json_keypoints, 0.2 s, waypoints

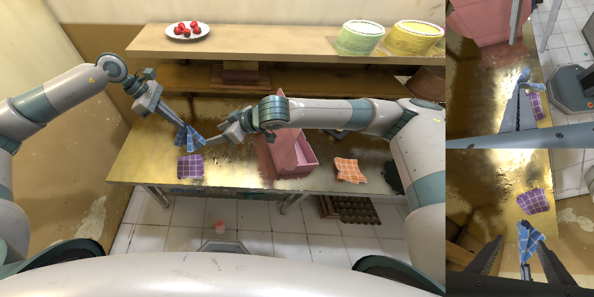R 525 52 291, 31 61 -73, -89 46 0, 73. L 559 190 305, 1 -54 -84, -100 -2 0, 2. Base. Head 3 54. Camera 129 4 761, 58 3 -81, 5 -100 0
{"right": {"points": [487.7, -21.5, 378.5, 566.7, 30.6, 291.3, 484.1, 73.1, 291.3]}, "left": {"points": [558.3, 255.4, 406.1, 548.2, 190.0, 305.4, 570.4, 190.4, 305.3]}, "base": [0.0, 0.0, 0.000], "head": [0.050, 0.948]}

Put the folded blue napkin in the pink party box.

{"right": {"points": [463.8, 9.3, 380.9, 553.4, 47.1, 296.5, 480.8, 104.9, 296.4]}, "left": {"points": [558.2, 255.6, 406.2, 548.9, 190.3, 305.5, 569.4, 190.7, 305.5]}, "base": [-0.1, -0.1, 0.000]}
